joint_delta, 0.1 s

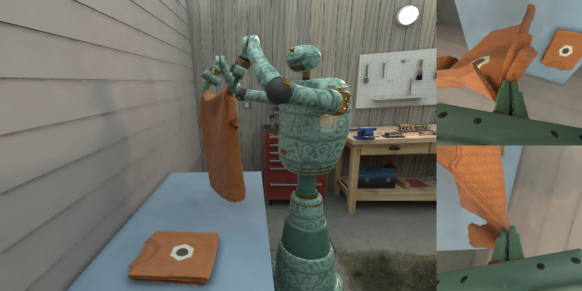R joints 94 53 -44 92 128 -134 -22, 508 -348 689, 56 13 -82, 80 20 57, 2. L joints 101 21 -51 100 138 -133 -72, 420 39 694, 35 -36 -86, 40 89 -20, 3. Torso joints 534. Base. Camera 680 1123 723, -15 -95 -25, -98 18 -7

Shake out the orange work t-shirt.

R500500501501499500499498 L500500501500500500499497 B500500500
